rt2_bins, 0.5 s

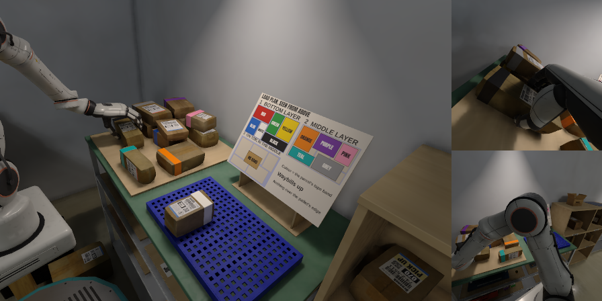R 603 295 66, 36 -9 -93, 90 -21 37, 76, tips 22 16 177, 30 113 178, 6 113 178, -18 115 173, -39 119 155. Base. Camera 67 -735 625, 68 53 -51, 65 -76 8

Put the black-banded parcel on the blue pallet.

0 128 128 191 128 128 128 146 128 126 128 128 128 128 128 127 128 128 126 128 128 127 128 128 128 128
